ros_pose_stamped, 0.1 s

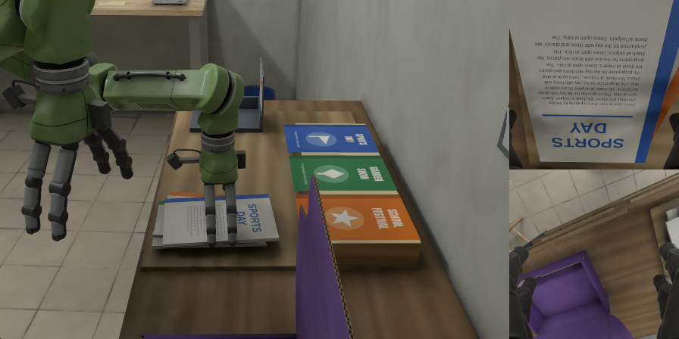R 568 -106 266, 0 0 -100, 0 100 0, 126, tips 18 -74 147, 18 74 147, -18 74 147, -18 -74 147. L 626 192 54, 0 0 -100, -45 90 0, 126, tips 18 89 137, 18 -89 137, -18 -89 137, -18 89 137. Base. Camera 969 -575 644, -29 81 -50, 94 34 2
right_pose: {position: {x: 0.5685, y: -0.1058, z: 0.2659}, orientation: {x: 0.000, y: -1.000, z: 0.001, w: 0.000}}
right_gripper: {position: 0.1261}
right_thumb: {thumb_x: 0.0184, thumb_y: -0.0738, thumb_z: 0.1467}
right_index: {index_x: 0.0184, index_y: 0.0737, index_z: 0.1467}
right_middle: {middle_x: -0.0184, middle_y: 0.0737, middle_z: 0.1467}
right_ring: {ring_x: -0.0184, ring_y: -0.0737, ring_z: 0.1467}
left_pose: {position: {x: 0.6258, y: 0.1921, z: 0.0540}, orientation: {x: 0.229, y: -0.973, z: -0.001, w: 0.001}}
left_gripper: {position: 0.1261}
left_thumb: {thumb_x: 0.0184, thumb_y: 0.0888, thumb_z: 0.1372}
left_index: {index_x: 0.0184, index_y: -0.0890, index_z: 0.1370}
left_middle: {middle_x: -0.0184, middle_y: -0.0890, middle_z: 0.1370}
left_ring: {ring_x: -0.0184, ring_y: 0.0890, ring_z: 0.1371}
base: {forward: 0.0000, left: 0.0000, turn_left: 0.000}

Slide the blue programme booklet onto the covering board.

right_pose: {position: {x: 0.5685, y: -0.1058, z: 0.2658}, orientation: {x: 0.000, y: -1.000, z: 0.001, w: 0.000}}
left_pose: {position: {x: 0.6261, y: 0.1927, z: 0.0458}, orientation: {x: 0.229, y: -0.973, z: -0.001, w: -0.001}}
left_index: {index_x: 0.0184, index_y: -0.0885, index_z: 0.1365}
left_middle: {middle_x: -0.0184, middle_y: -0.0885, middle_z: 0.1365}
left_ring: {ring_x: -0.0184, ring_y: 0.0885, ring_z: 0.1366}
base: {forward: -0.0001, left: 0.0000, turn_left: 0.000}
